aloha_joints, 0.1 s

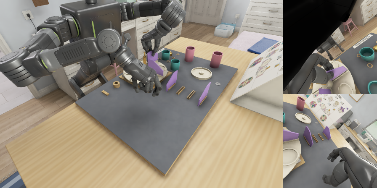R joints 89 51 -72 102 -107 69 -153, 552 -164 970, 0 -1 -100, 91 42 0, 50, tips 15 14 124, 24 79 125, 6 80 125, -10 40 66, -21 39 59. L joints 105 11 -90 72 134 -112 -110, 412 56 997, -4 0 -100, 100 -1 -4, 0, tips 15 -40 124, 24 -55 125, 6 -54 126, -10 -42 56, -22 -41 51. Torso joints 232. Base. Camera 839 -500 1341, -51 55 -66, 76 65 -5
[1.836, 0.189, -1.579, 1.251, 2.346, -1.960, -1.927, 0.00, 0.015, -0.040, 0.124, 0.024, -0.055, 0.125, 0.006, -0.054, 0.126, -0.010, -0.042, 0.056, -0.022, -0.041, 0.051, 1.554, 0.888, -1.261, 1.787, -1.871, 1.202, -2.666, 0.53, 0.015, 0.014, 0.124, 0.024, 0.079, 0.125, 0.006, 0.080, 0.125, -0.010, 0.040, 0.066, -0.021, 0.039, 0.059, 0.232, 0.000, 0.000, 0.000]

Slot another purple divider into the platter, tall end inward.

[1.822, 0.176, -1.579, 1.222, 2.353, -1.975, -1.937, 0.00, 0.017, -0.056, 0.119, 0.022, -0.049, 0.123, 0.006, -0.047, 0.122, -0.010, -0.042, 0.056, -0.021, -0.041, 0.051, 1.554, 0.889, -1.261, 1.788, -1.871, 1.202, -2.665, 0.53, 0.015, 0.013, 0.124, 0.024, 0.079, 0.125, 0.006, 0.080, 0.125, -0.010, 0.040, 0.066, -0.021, 0.039, 0.060, 0.232, 0.000, 0.000, 0.000]
